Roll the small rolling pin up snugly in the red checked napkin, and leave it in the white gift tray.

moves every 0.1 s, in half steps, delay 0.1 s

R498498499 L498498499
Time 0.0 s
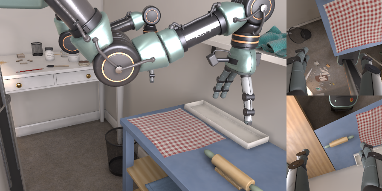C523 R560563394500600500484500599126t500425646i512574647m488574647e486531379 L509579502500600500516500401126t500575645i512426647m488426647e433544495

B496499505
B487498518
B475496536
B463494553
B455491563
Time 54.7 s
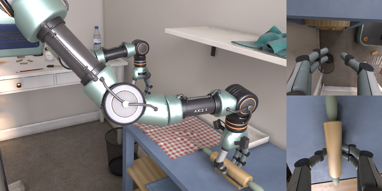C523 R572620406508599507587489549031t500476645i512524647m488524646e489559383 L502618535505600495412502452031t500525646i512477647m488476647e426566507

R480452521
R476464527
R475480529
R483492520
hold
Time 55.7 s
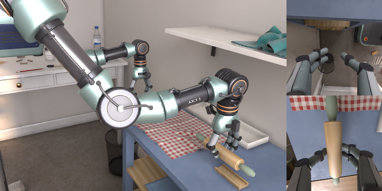C523 R566613415508599507587489549031t500476645i512524647m488524646e486562384 L502618535505600495412502452031t500525646i512477647m488476647e426566506

R449496586
R443498594499498502500
R441498595499498502500
R442496593499498502500
R443496594
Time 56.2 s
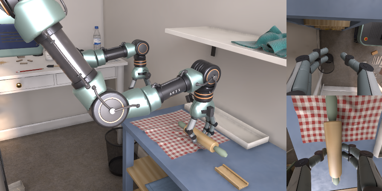C523 R552613437507600506586491549031t500476645i512524647m488524646e478569398 L502618535505600495412502452031t500525646i512477647m488476647e426566506

R443498594499498502500
R444498593
R444498593499498502500
R447504585
R461522563
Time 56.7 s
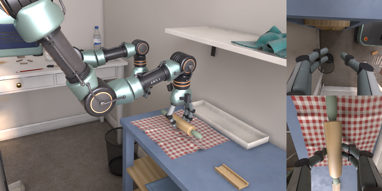C523 R538613462505600505586493551031t500476645i512524647m488524646e468571418 L502618535505600495412502452031t500525646i512477647m488476647e426566506

R476540539
R489548514
R495544504
R497526498
hold
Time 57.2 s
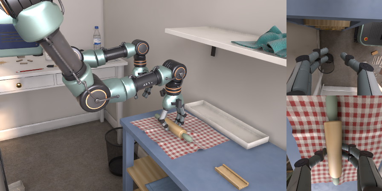C523 R534624469505600505586493551031t500476645i512524647m488524646e463570425 L502618535505600495412502452031t500525646i512477647m488476647e426566506

hold
hold
R498498499t500518494i500485496m500486496
Rt500506499i500495499m500495499
Rt500499500i500501500m500501500
Rt500498500i500502500m500502500
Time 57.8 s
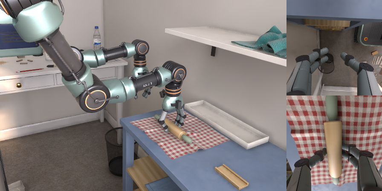C523 R534624469505600505586493551033t500475646i512525647m488525647e463571425 L502618535505600495412502452031t500525646i512477647m488476647e426566506

Rt500497500i500503500m500503500
Ri500503500m500503500
hold
Rt500499500
hold
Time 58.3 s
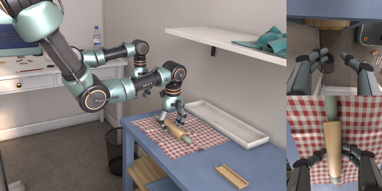C523 R534624469505600505586493551040t500471646i512528647m488528647e463571425 L502618535505600495412502452031t500525646i512477647m488476647e426566507

Rt500499500
R498494499
R500476496
R503456492
R504444490
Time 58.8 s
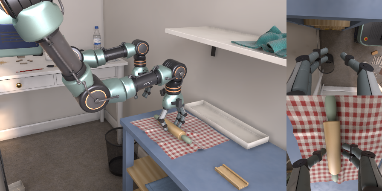C523 R534621469505600505586493551041t500470646i512529647m488529647e463571425 L502618535505600495412502452031t500525646i512477647m488476647e426566507

R503448492
R500466496
R499488497
hold
hold
hold
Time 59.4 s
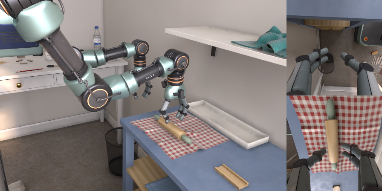C523 R535612467505600505586493551041t500470646i512529647m488529647e464570425 L502618535505600495412502452031t500525646i512477647m488476647e426566507

B497493501
B491481503
B485468505
B480457506
B476448507
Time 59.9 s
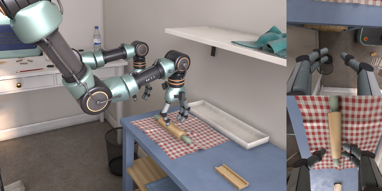C523 R535612460505600505585493552041t500470646i512529647m488529647e465570418 L501619527505600494413501451031t500525646i512477647m488476647e426566499

B474444507
B474444508
B476447507
B479454507
B483463505
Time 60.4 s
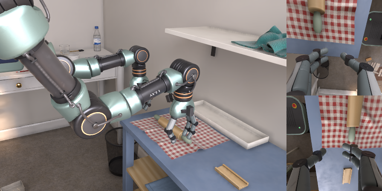C523 R537612433505600506584493554041t500470646i512529647m488529647e468570389 L501618500505600495414502449031t500525646i512477647m488476647e427566469

B488474504
B494488502
hold
hold
hold
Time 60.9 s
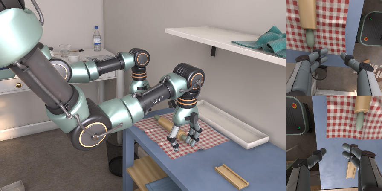C523 R537612423505600506583493555041t500470646i512529647m488529647e469570377 L502618489505600495415502448031t500525646i512477647m488476647e427566457

hold
hold
hold
hold
hold
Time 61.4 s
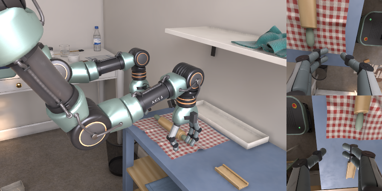C523 R537612423505600506583493555041t500470646i512529647m488529647e469570377 L501618489505600495415502448031t500525646i512477647m488476647e427566457

hold
hold
R492516516501502503500t500502500i500498500m500498500 L498508492498500496500
R488534535500504507500t500507499i500494499m500495499 L500520486494500494500
R485544547499506509500t500504500i500496500m500496500 L499526487494502494500
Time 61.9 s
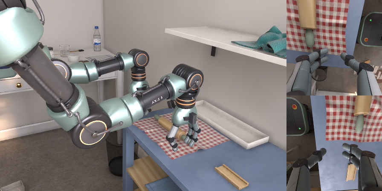C523 R536615425503600506584494554040t500471646i512528647m488528647e469570378 L501620488506600494415502448031t500525646i512477647m488476647e426566457

R487546546499506509500t500506499i500495499m500495499 L499524490
R490542531t500513496i500489497m500489497 L497522493498500499500
R495532511t500499500i500499500m500499500 L498516496
R497518501t500496501 L498508499
hold
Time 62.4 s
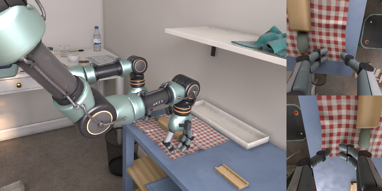C523 R534626434498600505586499551023t500480644i512520646m488520645e471566383 L502625486508599491414503448031t500525646i512477647m488476647e425567456

hold
Rt500497501m500503501
Rt500502501i500496500m500498501 Lt500495500i500505500m500504500
R500502500t500503501i500495500m500497501 L500504500m500505500
R502506501t500504500m500496500 L503506502t500494500i500506500m500505500
R503506502t500505500i500495500m500495500 L505506503t500495500i500506500m500505500
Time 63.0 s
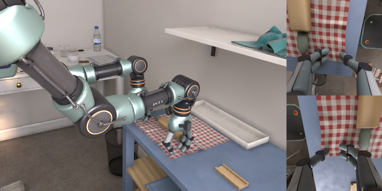C523 R535626434499600505586498551024t500479645i512519647m488520646e472566383 L502625486508599491414503448024t500521646i512480647m488480646e425567457

R506506501t500505500i500495500m500495500 L505506503t500495500i500506500m500505500
R506506501i500495500 L505506503t500495500i500506500m500504500
R506506501t500504500i500495500m500496500 L505506503t500495500i500506500m500504500
R506506501t500504500i500495500m500496500 L503504502t500495500i500506499m500504500
R506506501t500504500i500495500 L503504502i500506500m500503501
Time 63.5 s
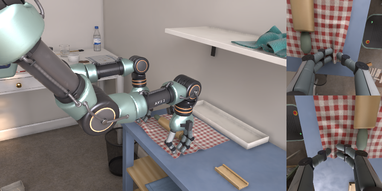C523 R536626435498600505586499551011t500484645i512513647m488513646e473564384 L503626487508599491414503448009t500514645i512489647m488486646e427566458

R506506501500500500500t500504500i500495500m500497501 L505504503t500496500i500505500m500503501
R505506503t500504501i500495500m500497501 L505504503t500496500i500505500m500503501
R505504503t500504501i500495500m500497501 L503502502t500496500i500506499m500504500
R503502499t500504501i500495500m500497501 L502502501t500495500i500507499m500503501
R501502498t500505500i500495500m500496501 L500500500t500497500i500508499m500504501
